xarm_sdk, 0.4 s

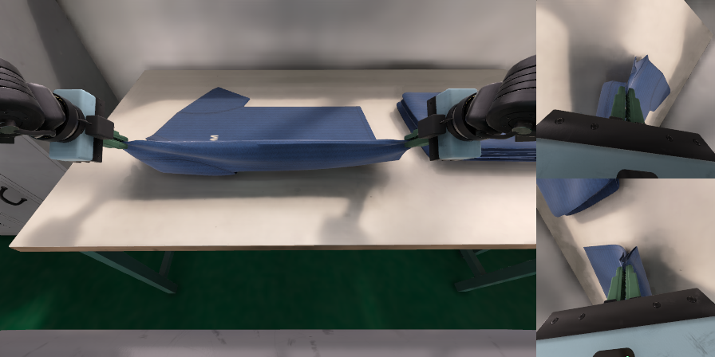R 553 -311 925, 57 0 -82, -82 0 -57, 4. L 547 316 926, 56 1 -83, 83 1 56, 4. Base. Head 0 52. Camera 213 0 1227, 62 0 -79, 0 -100 0
right.set_servo_cartesian([552.5, -311.0, 925.3, -145.5, 0.1, -89.9])
right.set_gripper_position(29)
left.set_servo_cartesian([546.6, 316.4, 925.9, 146.2, 0.1, 90.8])
left.set_gripper_position(30)
base.move(0.0, 0.0, 0.0)
head.move(0.0, 52.0)

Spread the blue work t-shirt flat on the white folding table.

right.set_servo_cartesian([525.9, -311.6, 900.0, -144.3, 0.1, -89.8])
right.set_gripper_position(0)
left.set_servo_cartesian([520.6, 316.8, 900.3, 145.2, 0.2, 90.8])
left.set_gripper_position(4)
base.move(0.1, -0.2, 0.0)
